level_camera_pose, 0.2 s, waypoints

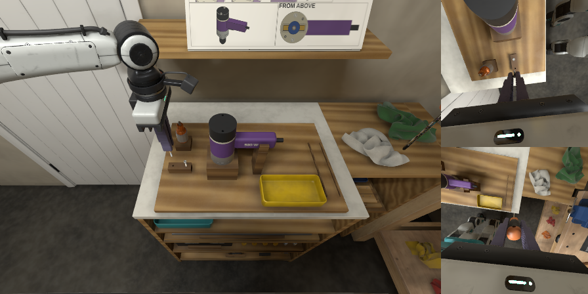R 374 172 257, 0 100 0, 100 0 0, 33. L -140 417 335, 0 100 0, 0 0 -100, 8. Base. Head 0 52. Camera 562, 0 79 62, 100 0 0
R593543314500600500600500500033 L465604334500600500500500400008 B500500500 E500500

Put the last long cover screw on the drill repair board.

R593543314500600500600500500000 L464612334500600500500500400000 E500499
